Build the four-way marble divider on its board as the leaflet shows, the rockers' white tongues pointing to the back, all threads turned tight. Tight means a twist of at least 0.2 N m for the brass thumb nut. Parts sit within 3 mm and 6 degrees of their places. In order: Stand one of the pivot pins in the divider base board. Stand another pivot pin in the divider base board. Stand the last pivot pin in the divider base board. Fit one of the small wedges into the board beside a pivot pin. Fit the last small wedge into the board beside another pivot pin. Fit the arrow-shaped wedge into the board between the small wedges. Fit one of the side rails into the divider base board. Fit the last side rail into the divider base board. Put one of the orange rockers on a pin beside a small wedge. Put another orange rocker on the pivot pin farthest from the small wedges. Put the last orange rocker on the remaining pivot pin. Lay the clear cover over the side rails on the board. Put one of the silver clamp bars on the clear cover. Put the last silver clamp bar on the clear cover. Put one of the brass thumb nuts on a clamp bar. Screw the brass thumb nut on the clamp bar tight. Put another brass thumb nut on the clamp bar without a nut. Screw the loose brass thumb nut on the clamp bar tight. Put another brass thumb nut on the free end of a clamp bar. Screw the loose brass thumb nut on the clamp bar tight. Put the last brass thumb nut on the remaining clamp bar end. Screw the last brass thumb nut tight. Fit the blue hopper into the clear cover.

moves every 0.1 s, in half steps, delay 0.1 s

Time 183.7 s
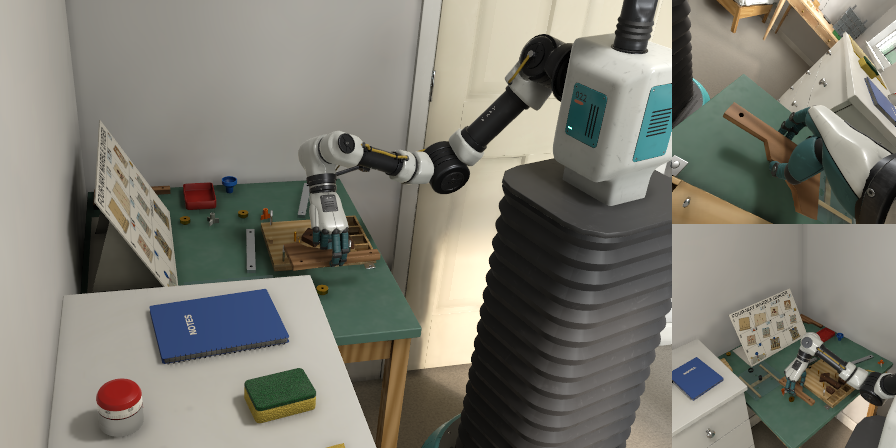C529 R509716618500600500527500404041t515518624i524574625m506574625r490542556l478542551e575682661

R463496606500506500500
R470498587500506500500
R477502564
R488502538
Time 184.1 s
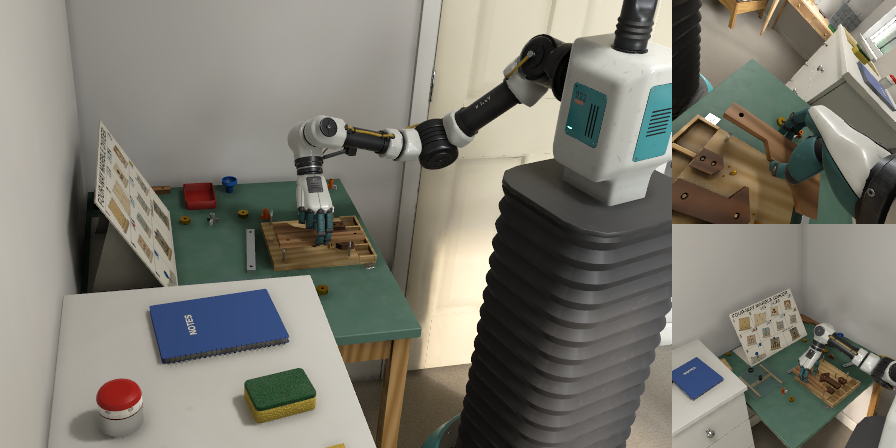C529 R502716638500600500523500403041t515518624i524574625m506574625r490542556l478542551e570674678

R495500515
R501498503
hold
hold
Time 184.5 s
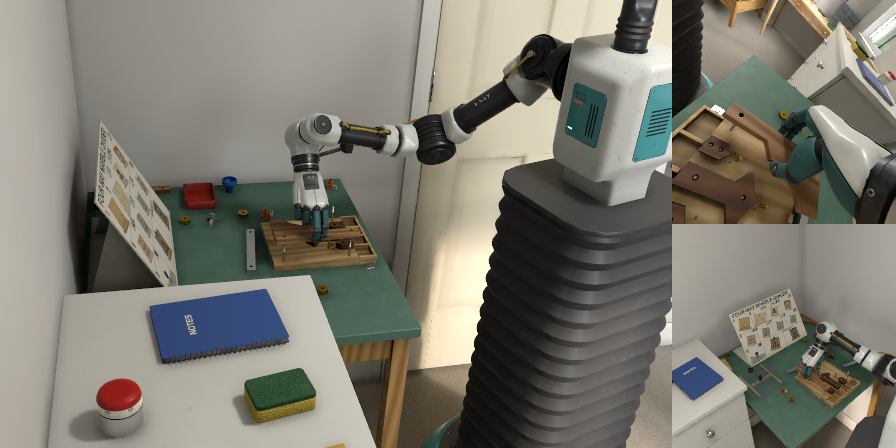C529 R501717642500600500523500403041t515518624i524574625m506574625r490542556l478542551e569672680

hold
R503504499501502504500
R503510499500502506500
R503512499
R503506499
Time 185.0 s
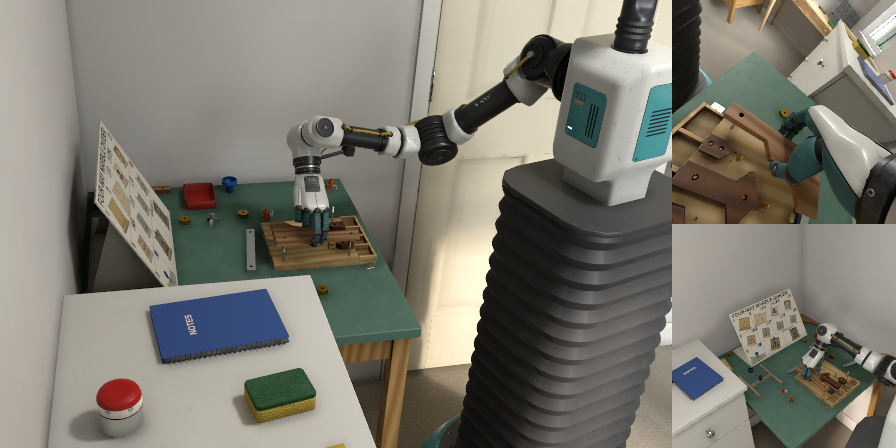C529 R501719642498600500522500402041t515518624i524574625m506574625r490542556l478542551e570673681

R503504499
R503504499
R502506501
R502504501
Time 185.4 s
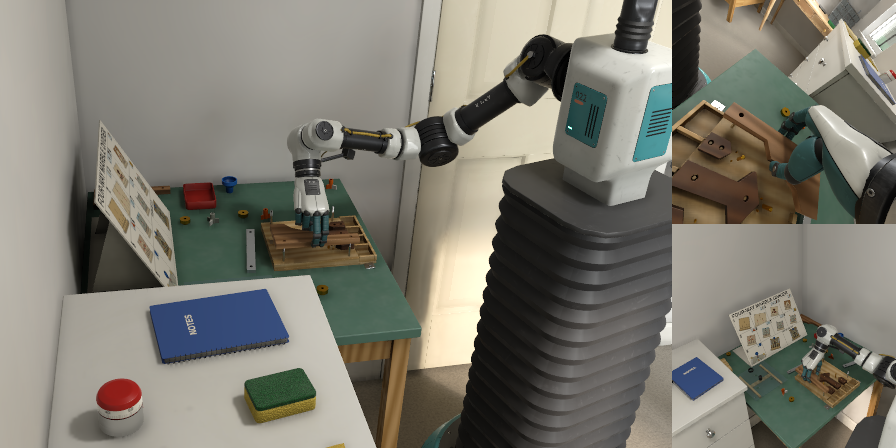C529 R501721642498600500522500402041t515518624i524574625m506574625r490542556l478542551e571674680

R502502501
R503498499
hold
hold
R504502499
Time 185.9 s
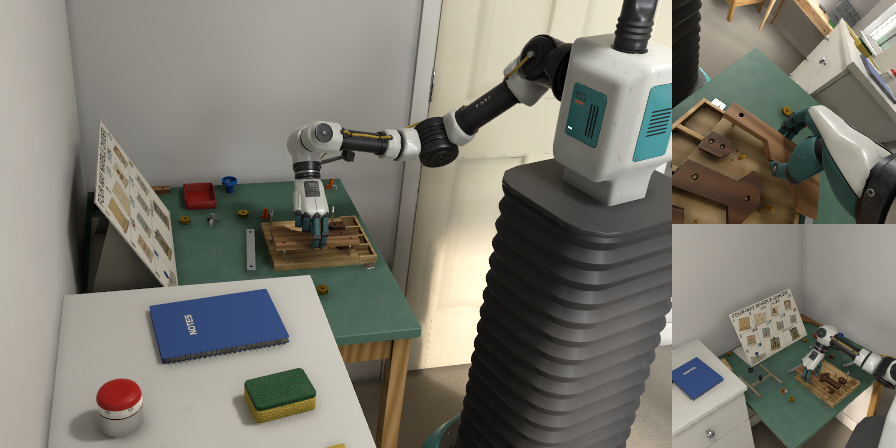C529 R501722642498600500522500402041t515518624i524574625m506574625r490542556l478542551e571674680

R503510499500498500500
R503510499
R501504496
Rt500520496i499489498m500490497r500501500
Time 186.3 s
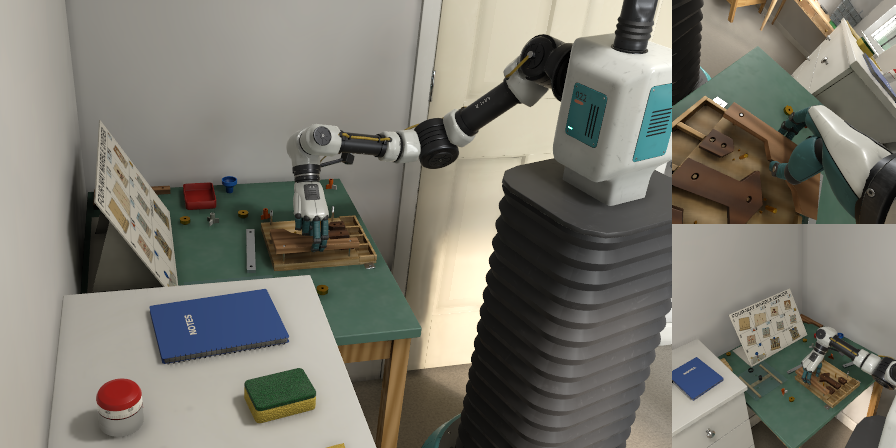C529 R501724642498600500523500403041t515518624i524574625m506574625r490542556l478542551e571674679

R503498497
R504498499
R506498500
R504498501
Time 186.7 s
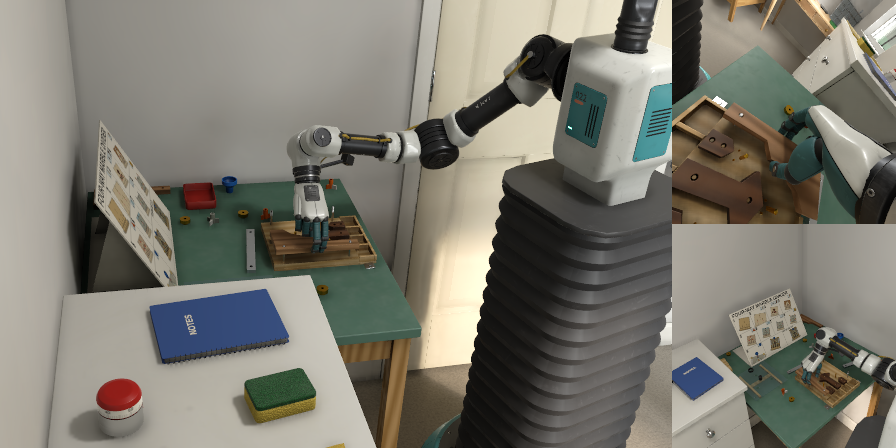C529 R501725642498600500523500403041t515518624i524573625m506574625r490543556l478542551e571675678

R501498503
R500500500
R499498497
R501498496
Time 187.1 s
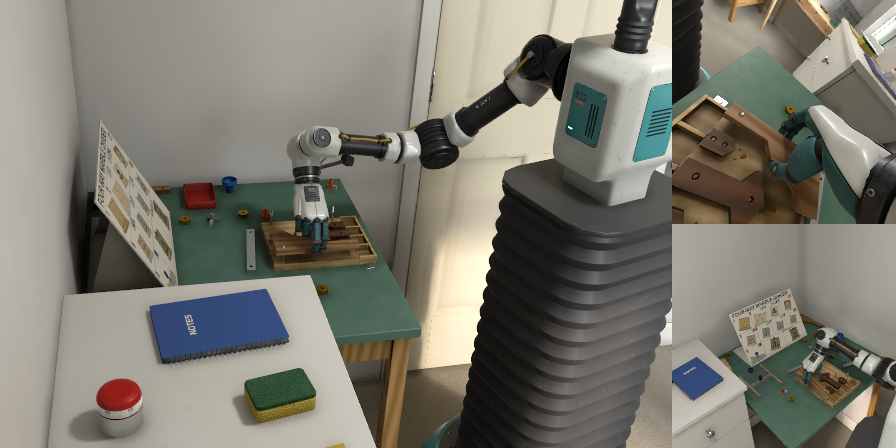C529 R501725642498600500523500403041t515518624i524573625m506574625r490543556l478542551e571675678

R504498499
R504498499
hold
hold
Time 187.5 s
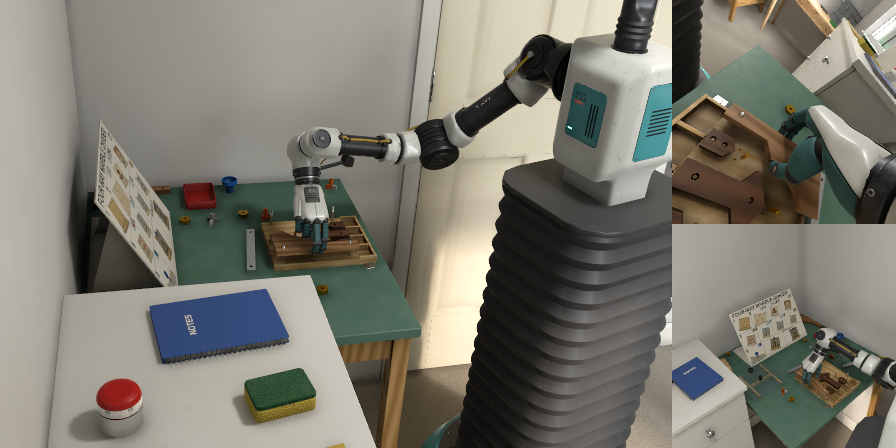C529 R501725642498600500523500403041t515518624i524573625m506574625r490543556l478542551e571675678

R503502499
R503508499499502502500
R503512499
R503512499
R503514499
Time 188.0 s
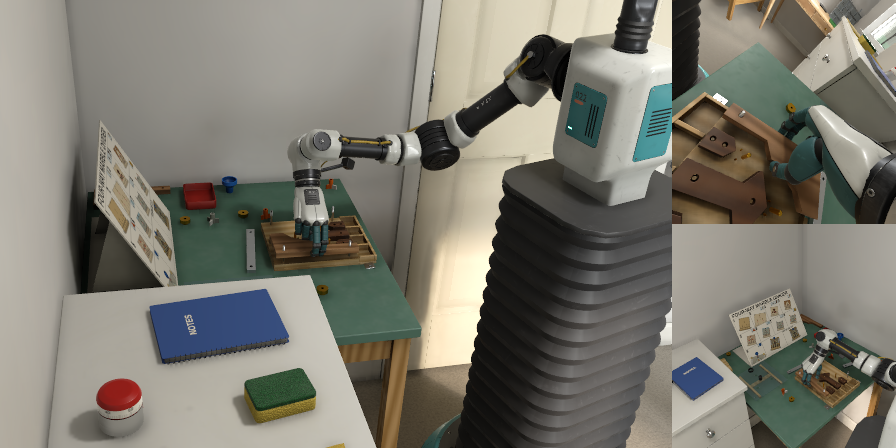C529 R501727642497600499522500402041t514518624i524573625m506574625r490543556l478542551e571675678

R503512499
R503508499
R503504499
hold
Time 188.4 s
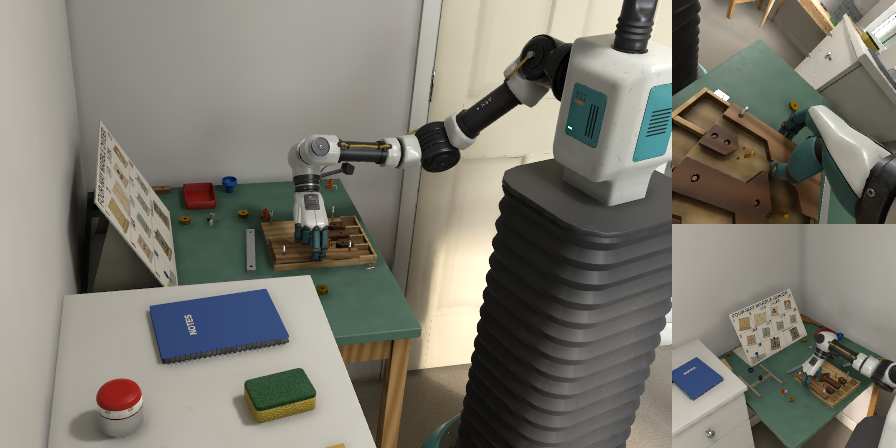C529 R501730642497600499522500402041t514518624i524573625m506574625r490543556l478542551e572676677

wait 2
R503496499t500510499i499495499m500495499
R503494499t501500500i500499500m500499500
Rt500498500i500502500m500502500
Rt500497500i500504500m500504500
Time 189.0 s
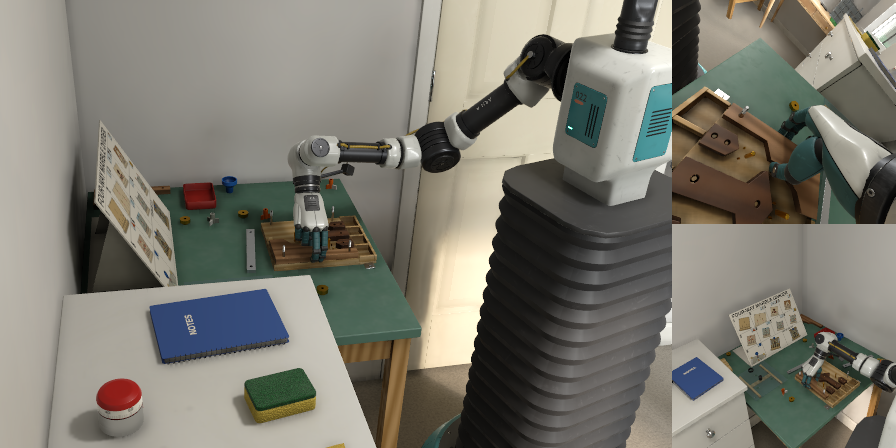C529 R501731642497600499522500402043t515516624i524574625m506574625r490543556l478542551e572676676

Rt500495500i500507500m500507500r500499502l500499501
Rt500496500i500506500r500498504l501497503
Rt500499500r500499503l501498505
R503478499t500492500i500510500m500510500r500499506l500499503
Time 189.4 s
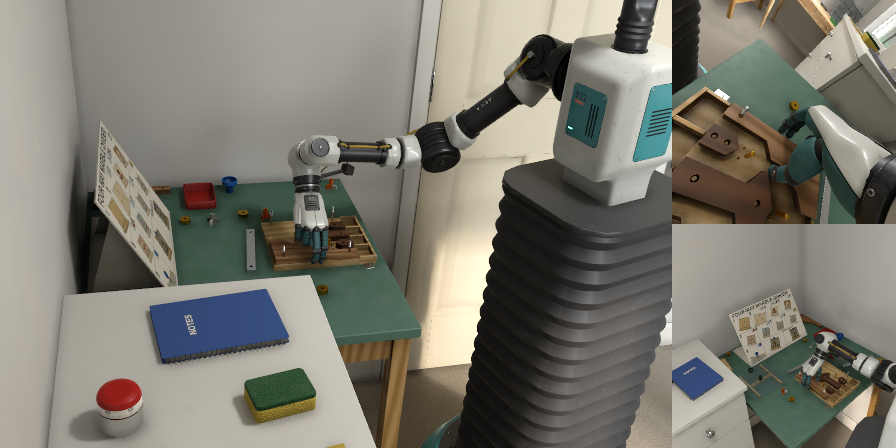C529 R501731642497600499522500402054t514511624i524581625m506581625r490541559l479539553e571676676

R503444499t500482500i500519500m500519500l500500502
R502408501500502500500r500499505l500500502
R501382504501504498500r500500502
R498388514501522496500r500500502l500500502
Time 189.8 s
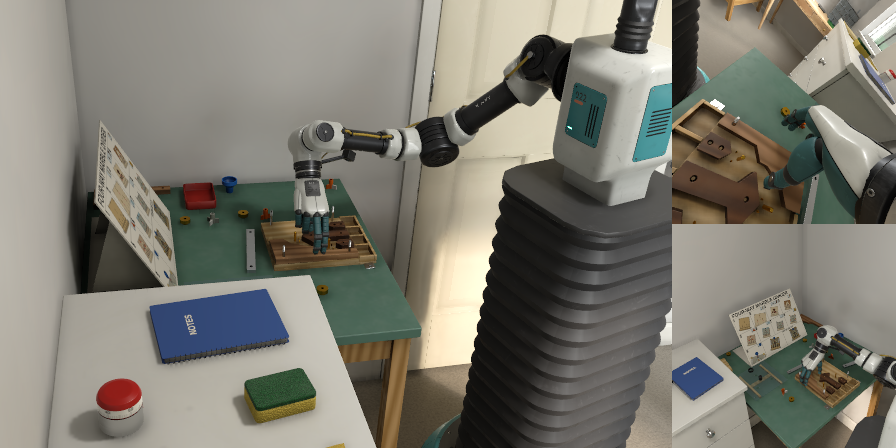C529 R501719642497600499521500402089t514495625i524599626m506599626r490540565l478539557e571674680

R489414528501550492500
R483454545499574489500l501500502
R475476557497582489500
R474490561495582488500
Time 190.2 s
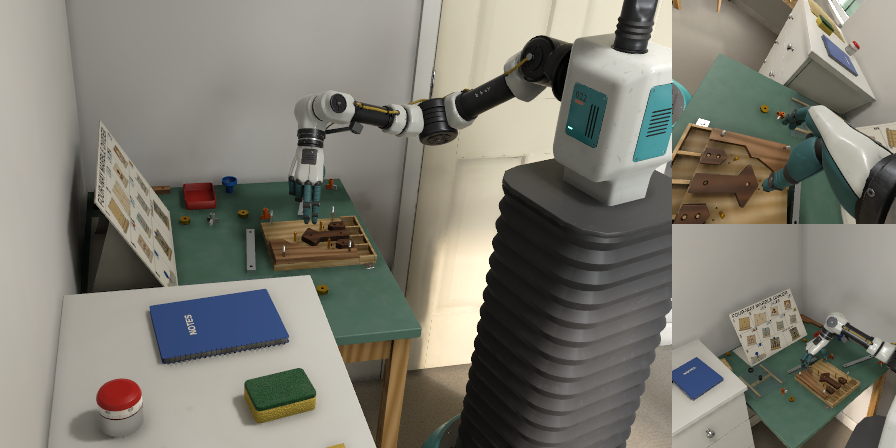C529 R498704648502600500485500401091t514493624i524600625m506600625r490540566l479539559e572666694

R473494565495584490500
R475496563495584490500
R475498565492584491500
R475498563490582492500
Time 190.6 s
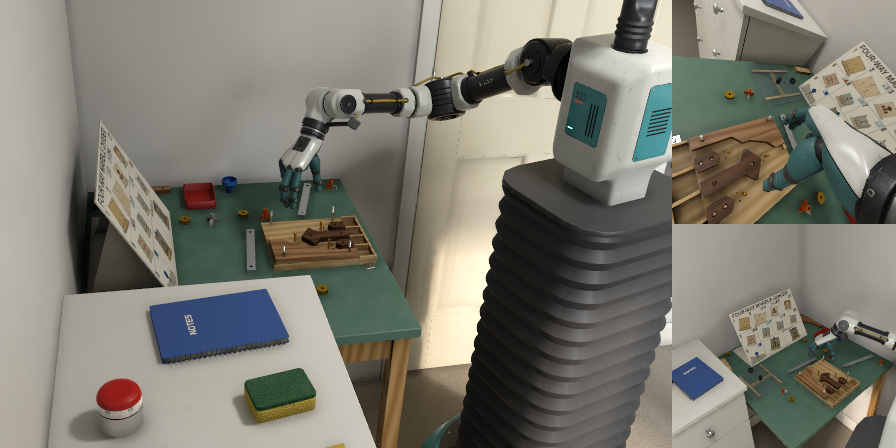C529 R492703661508599493433500425091t514493624i524600625m506600625r490540566l479539559e578657709

R475498565489582494500
R475496563491582495500
R475498565490584497500
R477498564490584499500
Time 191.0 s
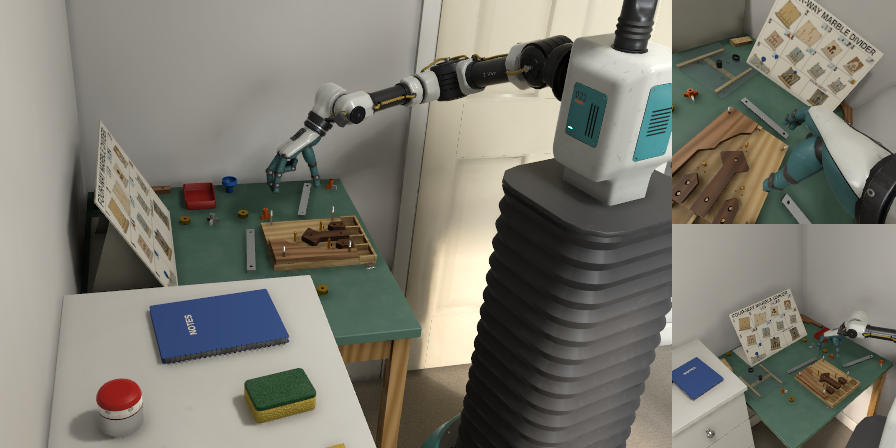C529 R487703674506598482404500473091t514493624i524600625m506600625r490540566l479539559e583647718

R479498565487586500500
R483498564489584503500
R490498568489584503500
R499498569490584505500
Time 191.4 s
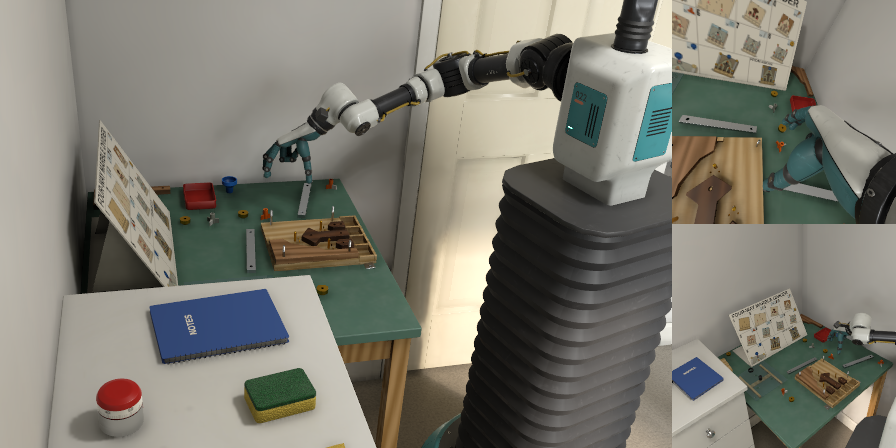C529 R482703687492596474404500530091t514493624i524600625m506600625r490540566l479539559e585645721

R506498567489584507500
R512498567491584508500
R516498566493584508500
R519498565495584509500
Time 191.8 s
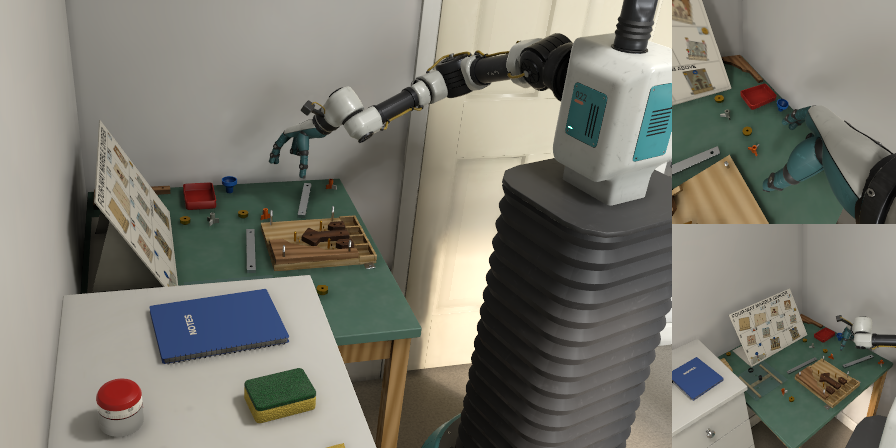C529 R482703701473594478436500576091t514493624i524600625m506600625r490540566l479539559e587645721

R518498562494584511500
R516498560496584511500
R517500558499582510500
R517500552499576508500
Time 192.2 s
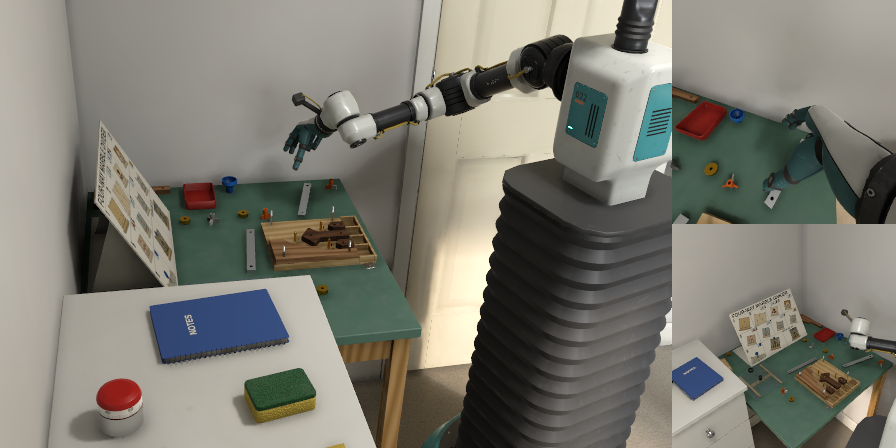C529 R485703714458590495487500599091t514493624i524600625m506600625r490540566l479539559e587656716

R513500544500564506500
R510500528501546504500
R506500513501524503500
hold
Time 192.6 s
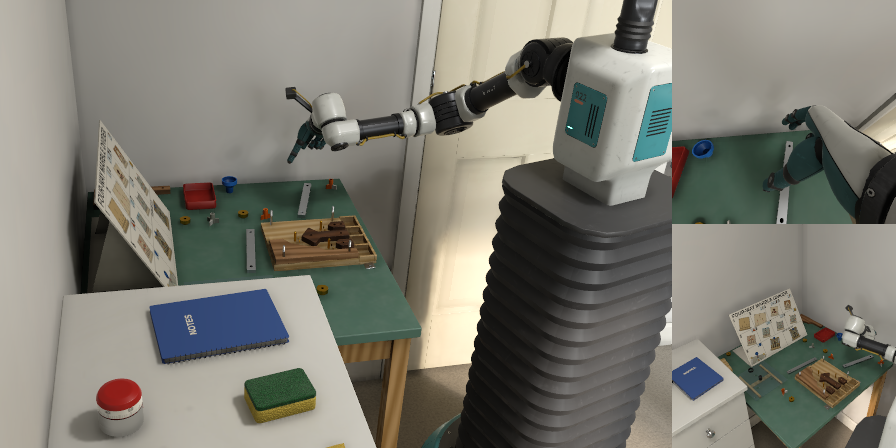C529 R487704723455588512526500597091t514493624i524600625m506600625r490540566l479539559e582665705

hold
hold
B500499501
B499495505
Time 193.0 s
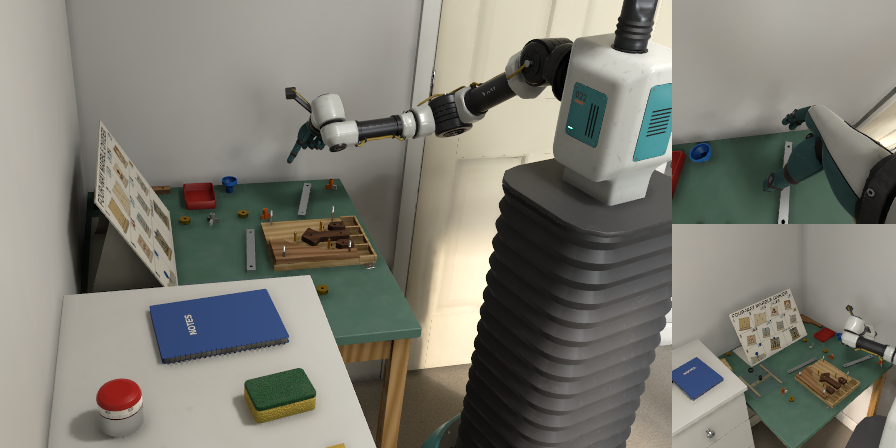C529 R487704723455588513527500596091t514493624i524600625m506600625r490540566l479539559e582666704

B498490510
B498484516
B497479522
B496474527
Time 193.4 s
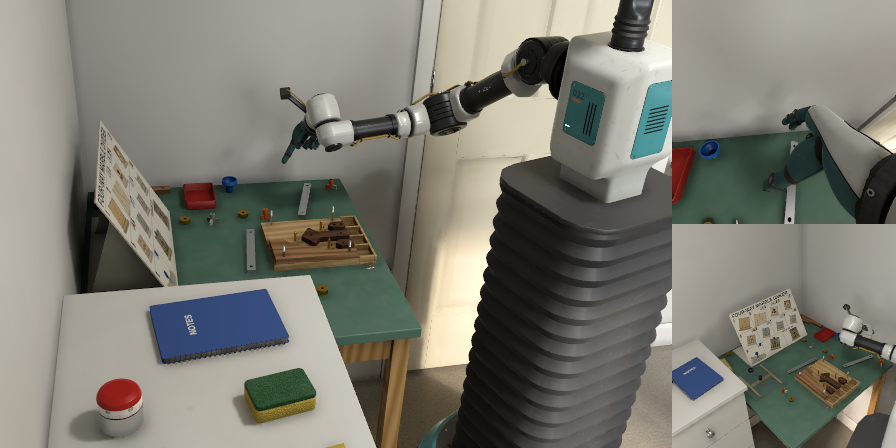C529 R482703722454588511524500597091t514493624i524600625m506600625r490540566l479539559e578666706

B496469532
B496465536
B495461540
B494459542
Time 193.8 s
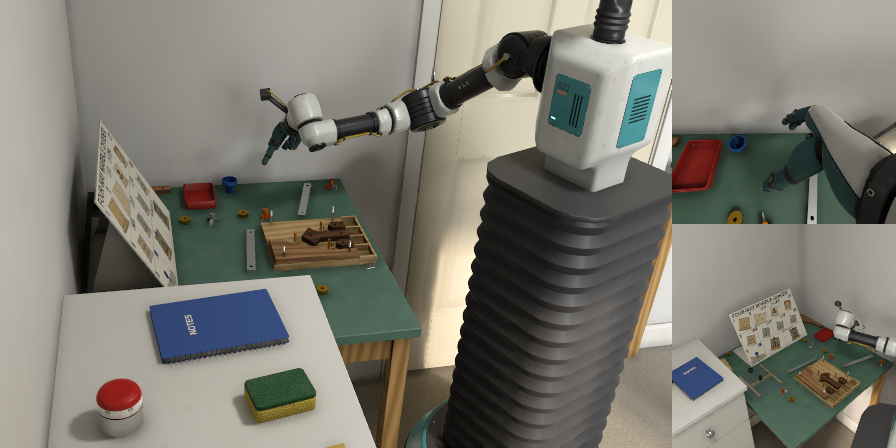C529 R467704719453588507514500599091t514493624i524600625m506600625r490540566l479539559e566666711

B494457545
B494454547
B494453548
B494453549
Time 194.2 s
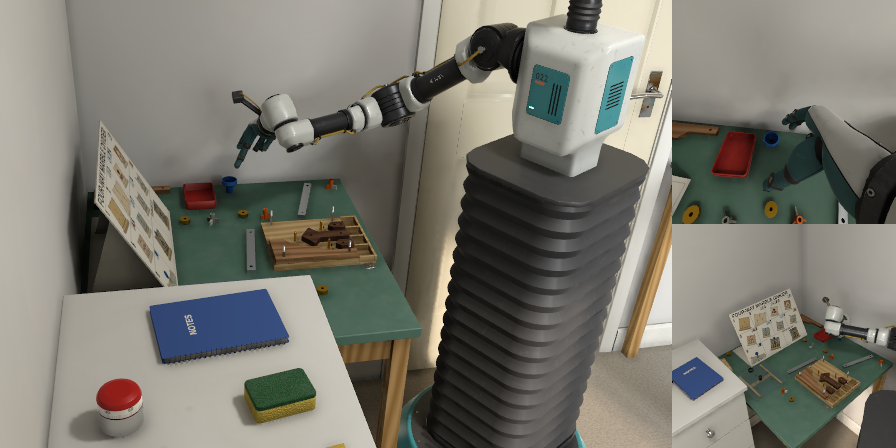C529 R448704712453588501501500600091t514493624i524600625m506600625r490540566l479539559e547666717

B495454548
B495454547
B495455546
B494458544
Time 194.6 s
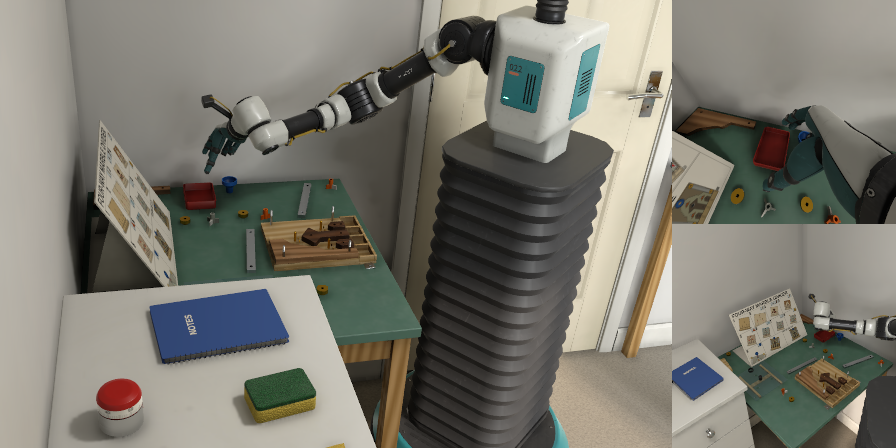C529 R429704701453588494487500599091t514493624i524600625m506600625r490540566l479539559e526666720

B495461541
B495464537
B496468533
B496472529
